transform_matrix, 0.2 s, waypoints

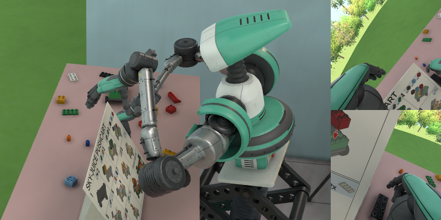R 469 120 57, -5 23 -97, 98 22 0, 60, tips 15 -5 124, 15 97 126, 6 44 74, -10 40 66, -21 39 60. L 416 269 322, 0 0 -100, -100 0 0, 96, tips 15 12 123, 21 -106 124, 4 -106 125, -12 -107 122, -28 -104 102. Base. Camera -177 1485 1251, 27 -78 -57, -92 -38 8
right matrix: -0.215 0.975 -0.052 0.469 0.947 0.221 0.234 0.120 0.240 0.001 -0.971 0.057; gripper: 0.060; thumb: 0.015 -0.005 0.124; index: 0.015 0.097 0.126; middle: 0.006 0.044 0.074; ring: -0.010 0.040 0.066; little: -0.021 0.039 0.060
left matrix: 0.000 -1.000 0.000 0.416 -1.000 0.000 0.000 0.269 0.000 0.000 -1.000 0.322; gripper: 0.096; thumb: 0.015 0.012 0.123; index: 0.021 -0.106 0.124; middle: 0.004 -0.106 0.125; ring: -0.012 -0.107 0.122; little: -0.028 -0.104 0.102
base: 0.000 0.000 0.000

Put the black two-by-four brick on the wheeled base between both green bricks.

right matrix: -0.204 0.978 -0.052 0.470 0.948 0.211 0.240 0.120 0.246 0.000 -0.969 0.039; gripper: 0.053; thumb: 0.015 0.001 0.124; index: 0.015 0.093 0.126
